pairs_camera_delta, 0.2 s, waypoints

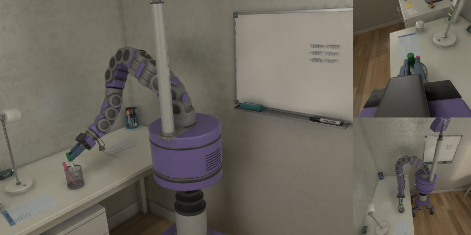R -510 188 1625, -61 70 -36, -65 -20 73, 16. Base. Camera 1582, -7 -94 -33

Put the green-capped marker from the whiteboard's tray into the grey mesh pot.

position x=+5 y=+39 z=+16 rotation rx=+0.4 ry=+0.2 rz=-0.7 grip=-5 | base forward=+0 left=+0 turn_left=+0.0
